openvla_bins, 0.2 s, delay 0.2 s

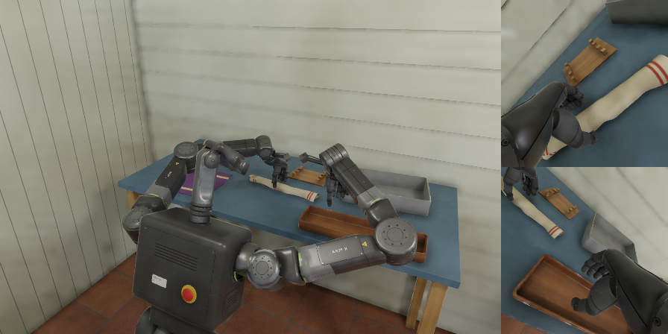R 287 108 1205, 0 91 42, 47 -37 80, 53, tips 15 13 124, 21 81 125, 4 81 125, -12 82 122, -28 83 109. L 128 66 1521, 0 91 41, -61 32 -72, 58, tips 15 -12 125, 21 -84 126, 4 -86 125, -13 -87 122, -27 -88 109. Base. Camera 1570, 0 -91 -42

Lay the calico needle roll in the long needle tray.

128 128 128 128 128 128 141 128 128 128 128 128 128 128 128 128 128 128 128 128 128 128 128 130 129 128 128 128 96 128 123 128 128 134 128 128 134 128 128 134 128 128 134 128 128 128 128
